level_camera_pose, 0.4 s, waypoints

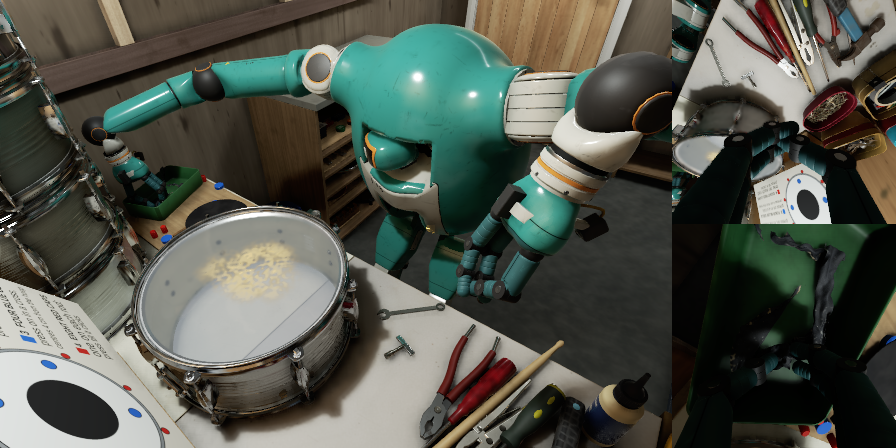R -563 596 859, 22 97 1, 97 -22 8, 14, tips 0 -15 144, 12 15 146, -12 16 146. L 137 350 288, -40 91 -7, 2 -6 -100, 0, tips 0 -1 139, 12 7 141, -12 1 145. Base. Camera 1378, -5 64 77, 100 7 0
R359649465522597501597478508014t500500500i500500500m500500500 L534587322460591493502494400000t500500500i500500500m500500500 B500500500

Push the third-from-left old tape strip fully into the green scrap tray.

R359650464523597501597477507017t500499500i500502501 Lt500508503i500487507m500493503
